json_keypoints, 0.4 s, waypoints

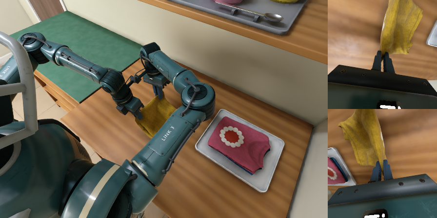R 506 -121 901, -13 -18 -97, 25 95 -21, 8. L 372 -86 901, 11 -24 -96, -25 -95 21, 8. Base. Camera 49 -345 1492, 54 24 -81, 39 -92 -1
{"right": {"points": [521.4, -99.5, 1017.6, 502.7, -134.7, 903.6, 509.6, -108.3, 897.7]}, "left": {"points": [358.4, -56.7, 1016.2, 368.1, -99.1, 903.5, 375.0, -72.7, 897.7]}, "base": [0.0, 0.0, 0.000]}

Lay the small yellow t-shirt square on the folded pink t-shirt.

{"right": {"points": [509.2, -157.3, 1120.1, 490.3, -172.2, 1001.8, 498.3, -148.1, 1000.2]}, "left": {"points": [349.6, -102.5, 1119.9, 359.3, -126.7, 1002.1, 367.4, -102.3, 1000.5]}}
